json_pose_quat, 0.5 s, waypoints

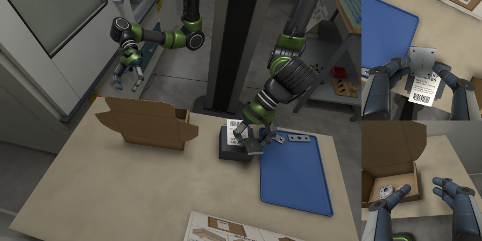R 454 -395 956, 82 0 -57, 0 -100 0, 44, tips 0 -31 145, 12 30 147, -12 30 147. L 585 104 934, 27 11 -96, 31 -95 -2, 43, tips 0 30 145, 12 -30 147, -12 -30 147. Base. Camera 916 -29 1472, -55 -18 -82, -25 97 -4
{"right": {"position": [0.454, -0.395, 0.956], "rotation": [0.001, 0.887, -0.002, 0.461], "gripper": 0.044, "thumb": [0.000, -0.031, 0.145], "index": [0.012, 0.030, 0.147], "middle": [-0.012, 0.030, 0.147]}, "left": {"position": [0.585, 0.104, 0.934], "rotation": [0.033, -0.977, -0.153, -0.145], "gripper": 0.043, "thumb": [0.000, 0.030, 0.145], "index": [0.012, -0.030, 0.147], "middle": [-0.012, -0.030, 0.147]}, "base": [0.000, 0.000, 0.000]}

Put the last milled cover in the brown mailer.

{"left": {"position": [0.521, -0.074, 0.937], "rotation": [-0.004, -0.970, -0.206, -0.131], "gripper": 0.028, "thumb": [0.000, 0.019, 0.142], "index": [0.012, -0.020, 0.145], "middle": [-0.012, -0.020, 0.145]}}
